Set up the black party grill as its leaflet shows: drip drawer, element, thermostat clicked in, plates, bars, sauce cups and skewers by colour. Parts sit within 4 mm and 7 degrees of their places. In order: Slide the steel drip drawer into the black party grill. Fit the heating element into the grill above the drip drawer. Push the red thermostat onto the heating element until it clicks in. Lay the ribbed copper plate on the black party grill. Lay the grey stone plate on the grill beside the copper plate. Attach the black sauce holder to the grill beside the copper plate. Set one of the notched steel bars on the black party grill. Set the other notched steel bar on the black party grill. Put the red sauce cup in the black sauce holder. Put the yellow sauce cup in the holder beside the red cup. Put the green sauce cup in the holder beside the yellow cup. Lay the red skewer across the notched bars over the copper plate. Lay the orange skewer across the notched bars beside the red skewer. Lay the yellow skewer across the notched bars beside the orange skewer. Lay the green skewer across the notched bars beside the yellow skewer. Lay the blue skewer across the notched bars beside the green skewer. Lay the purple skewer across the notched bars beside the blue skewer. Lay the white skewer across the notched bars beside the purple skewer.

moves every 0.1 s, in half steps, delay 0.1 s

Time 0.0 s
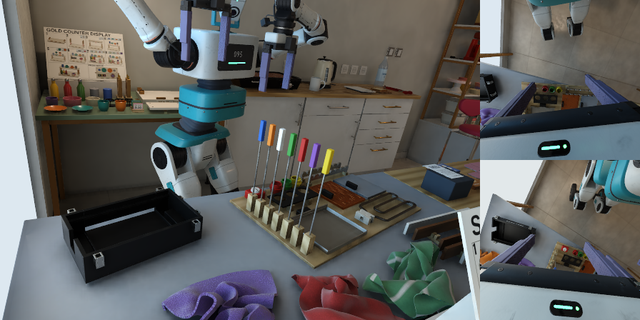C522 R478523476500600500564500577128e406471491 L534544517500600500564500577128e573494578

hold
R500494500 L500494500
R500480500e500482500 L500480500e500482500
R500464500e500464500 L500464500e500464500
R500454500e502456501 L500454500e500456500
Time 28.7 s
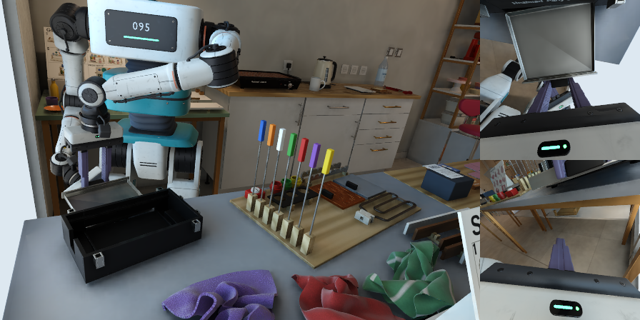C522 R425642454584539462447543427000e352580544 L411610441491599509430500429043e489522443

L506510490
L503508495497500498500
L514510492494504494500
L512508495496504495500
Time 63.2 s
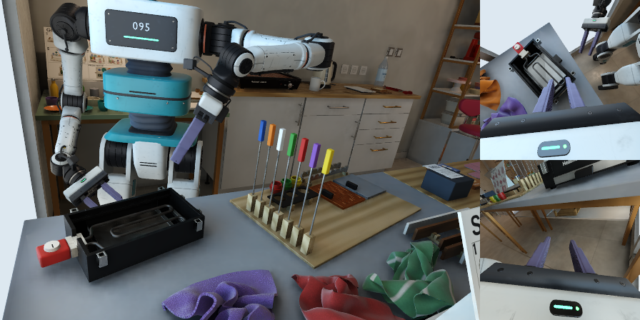C522 R425642454584539462447543427050e351580544 L471575425456589492497508600030e556509482

L572494582494528490500
L577496578494526490500
L582500574494526487500
L585506569494526487500
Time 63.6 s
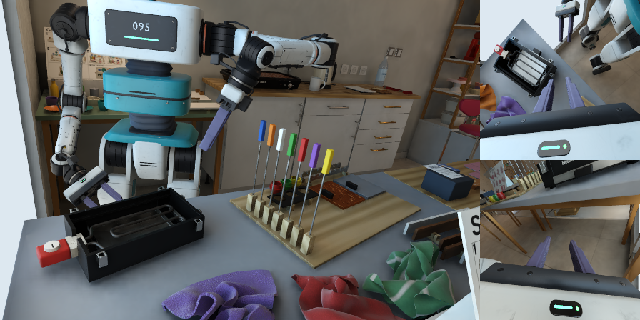C522 R425642454584539462447543427050e350580544 L490573445462592495520513597030e565510508

L588512564495526488500
L594516558496526486500
L599518549496524484500
Re498500499 L601522541498524485500e492510572
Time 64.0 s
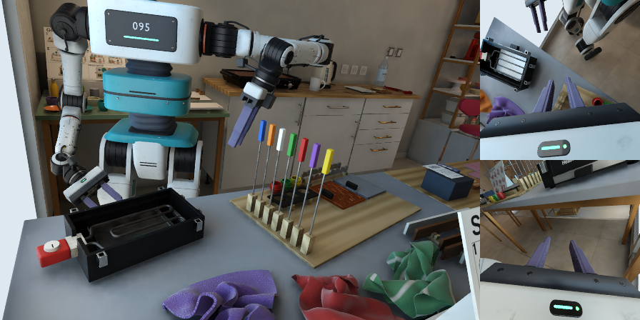C522 R425642454584539462447543427050e350580544 L509576459470596497540515590030e566510528

Re506500501 L602524535498522485500e489512561
L603526526496520486500e488508551
L605530523499520486500
L604532520499520486500
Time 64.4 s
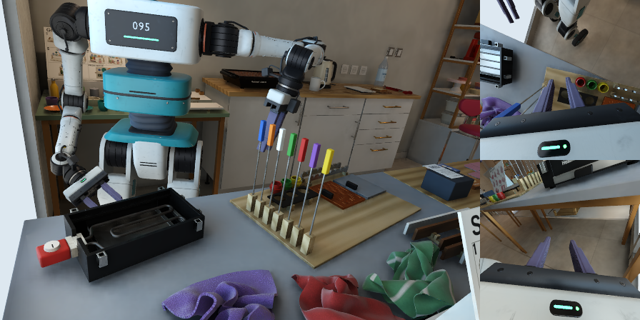C522 R425642454584539462447543427050e351580544 L532581466480598498556513582030e563512541

L603532514499520486500
L602534512498520487500
L604536508498518487500e497502505
L603538507499516486500e500504500
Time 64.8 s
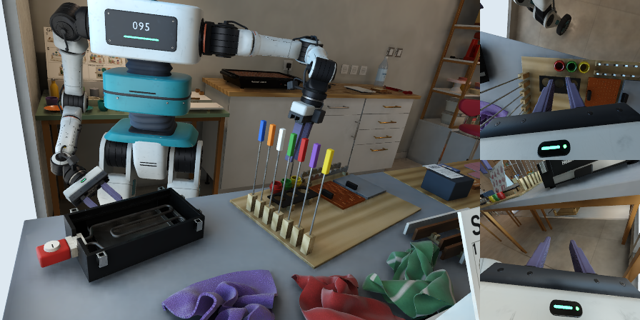C522 R425642454584539462447543427050e351580544 L552587469488599500567509574030e562511543

L600540503498516487500e502500492
L594544502500516488500e504498486
L582546499500514488500e505500480
L557542499501510491500
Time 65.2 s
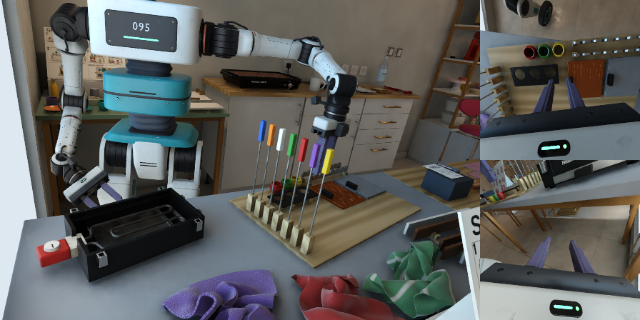C522 R425642454584539462446543427050e351580544 L577598470497600500577502564030e563512540

R500500500 L533534499499506495500
L514518499
hold
hold
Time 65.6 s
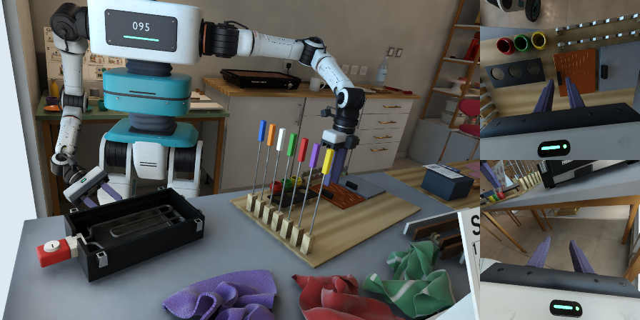C522 R425642454584539462446543427050e351580544 L583604470500600500580500560030e564512538

hold
hold
hold
L498500499
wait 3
L498514499
